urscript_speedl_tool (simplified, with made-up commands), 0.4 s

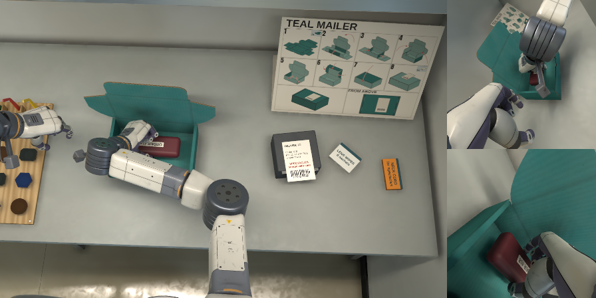R -200 1313 490, 47 88 -5, 9 0 100, 36, tips 14 11 124, 15 78 125, 6 45 62, -10 43 56, -22 42 51. L -419 1198 458, 1 100 -1, -87 0 -50, 29, tips 15 -17 124, 15 -77 125, 6 -44 74, -10 -40 66, -22 -39 59. Base. Camera 2201, 0 94 34, 100 0 0

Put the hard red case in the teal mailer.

right: speedl(in_tool([0.040, -0.001, 0.074, 0.00, 0.00, 0.00]), a=5)
right: rq_move(200)
right: set_thumb([0.000, 0.000, 0.000])
right: set_index([0.000, 0.000, 0.000])
right: set_middle([0.000, 0.000, 0.000])
right: set_ring([0.000, 0.000, 0.000])
right: set_little([0.000, 0.000, 0.000])
left: speedl(in_tool([0.000, 0.000, 0.000, 0.00, 0.00, 0.00]), a=5)
left: rq_move(179)
left: set_thumb([0.000, 0.000, 0.000])
left: set_index([0.000, 0.000, 0.000])
left: set_middle([0.000, 0.000, 0.000])
left: set_ring([0.000, 0.000, 0.000])
left: set_little([0.000, 0.000, 0.000])
set_base([0.000, 0.000, 0.000])
